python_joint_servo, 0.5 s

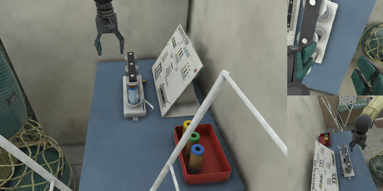R joints 154 -1 43 95 -19 -66 127, 635 141 271, 1 1 -100, -98 -19 -1, 80. Torso joints 442. Camera 870 -714 721, -9 77 -63, 100 9 -3
arm.servo_j([2.686, -0.015, 0.752, 1.654, -0.324, -1.148, 2.219])
arm.gripper.move(0.080)
torso.move(0.442)

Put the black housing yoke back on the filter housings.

arm.servo_j([2.692, -0.010, 0.757, 1.664, -0.322, -1.152, 2.225])
